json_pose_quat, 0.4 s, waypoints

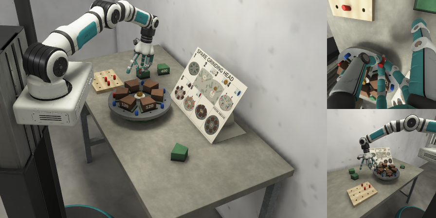R 314 607 134, -18 -23 -96, 94 -33 -9, 10, tips 0 -13 146, 94 -30 143, 8 10 147, -8 11 146, -91 -30 144. Base. Camera 489 -1057 1082, -3 81 -58, 100 4 2
{"arm": {"position": [0.314, 0.607, 0.134], "rotation": [0.042, 0.802, 0.579, -0.140], "gripper": 0.010, "thumb": [0.000, -0.013, 0.146], "index": [0.094, -0.030, 0.143], "middle": [0.008, 0.010, 0.147], "ring": [-0.008, 0.011, 0.146], "little": [-0.091, -0.030, 0.144]}, "base": [0.000, 0.000, 0.000]}

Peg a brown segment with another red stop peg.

{"arm": {"position": [0.383, 0.546, 0.147], "rotation": [0.050, 0.777, 0.612, -0.140], "gripper": 0.000, "thumb": [0.000, -0.007, 0.143], "middle": [0.004, 0.005, 0.144], "ring": [-0.005, 0.007, 0.144]}}
